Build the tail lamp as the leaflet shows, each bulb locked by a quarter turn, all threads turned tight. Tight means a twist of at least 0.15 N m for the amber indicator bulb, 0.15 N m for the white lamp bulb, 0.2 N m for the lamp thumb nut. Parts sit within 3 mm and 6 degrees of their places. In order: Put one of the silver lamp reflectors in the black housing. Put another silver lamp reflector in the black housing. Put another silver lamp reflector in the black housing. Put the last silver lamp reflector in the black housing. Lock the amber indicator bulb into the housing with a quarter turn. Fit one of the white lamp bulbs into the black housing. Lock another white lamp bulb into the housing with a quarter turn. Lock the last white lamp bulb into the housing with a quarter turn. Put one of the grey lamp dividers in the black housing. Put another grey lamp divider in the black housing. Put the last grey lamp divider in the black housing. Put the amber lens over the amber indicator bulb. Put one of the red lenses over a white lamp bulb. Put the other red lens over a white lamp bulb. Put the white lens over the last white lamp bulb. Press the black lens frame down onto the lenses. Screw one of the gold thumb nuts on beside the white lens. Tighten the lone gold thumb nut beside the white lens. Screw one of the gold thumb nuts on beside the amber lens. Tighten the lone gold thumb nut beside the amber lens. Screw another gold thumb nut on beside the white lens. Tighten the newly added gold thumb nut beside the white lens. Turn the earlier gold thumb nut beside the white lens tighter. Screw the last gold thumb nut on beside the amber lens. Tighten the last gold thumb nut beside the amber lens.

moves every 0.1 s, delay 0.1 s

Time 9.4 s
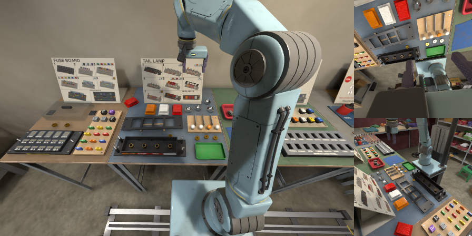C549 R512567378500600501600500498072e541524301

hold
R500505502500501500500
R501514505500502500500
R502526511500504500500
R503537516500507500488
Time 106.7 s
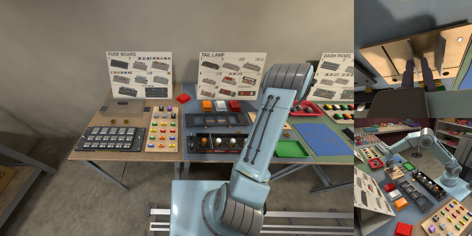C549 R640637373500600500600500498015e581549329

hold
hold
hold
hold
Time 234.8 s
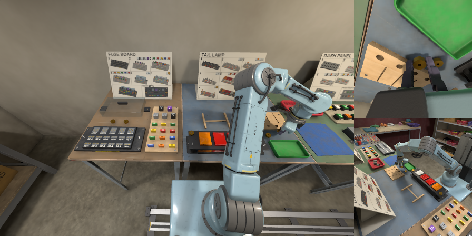C549 R643633346500600500433500426025e566555339

R486462490500469500500e488465469
R479476487500457500500e488465465
R477490486500451500500e490468463
R477497485500449500500e493471462
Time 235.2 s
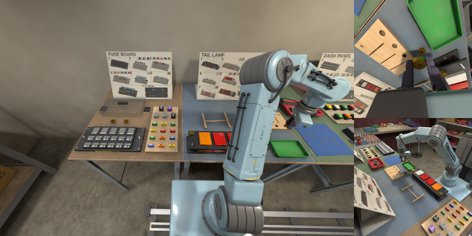C549 R637616342500600500469500405025e561540326

R476499485500449500500e495473462
R476499485500449500500e496476462
R476500485500448500500e497479462
R477500485500449500500e498482463
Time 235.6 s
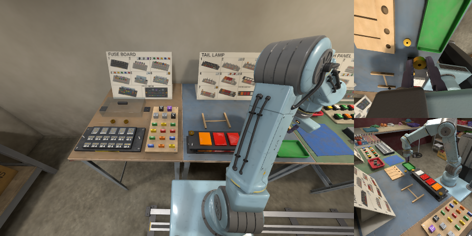C549 R627616335500600500546500411025e559528309

R477500485500449500500e498484463
R476499485500448500500e497486464
R476499485500448500500
R476500485500449500500
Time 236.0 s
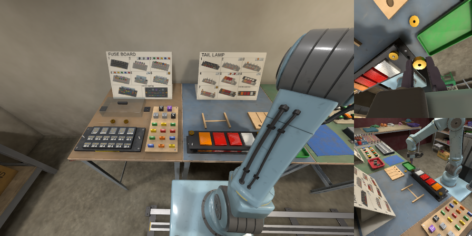C549 R617616329500600500595500469025e558521293

R476500485501449500500
R476500485501449500500
R478502485500452500500
R484508489500464500500
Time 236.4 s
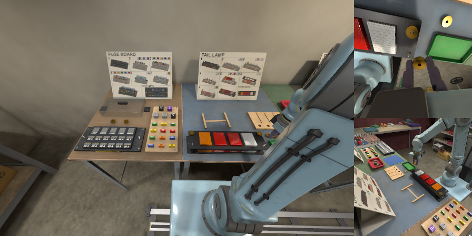C549 R606616323500600500589500545025e556517278

R490511494500478501500
R496508498500490501500
R499503499
hold
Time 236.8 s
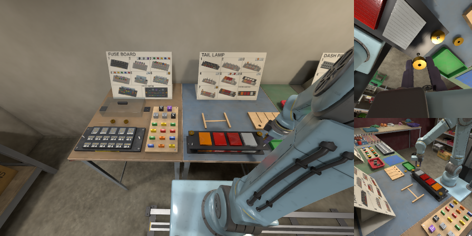C549 R601619319500600500565500576025e556517275

hold
R501501499500494500500
R503502498500488500500
R503503497500485500500
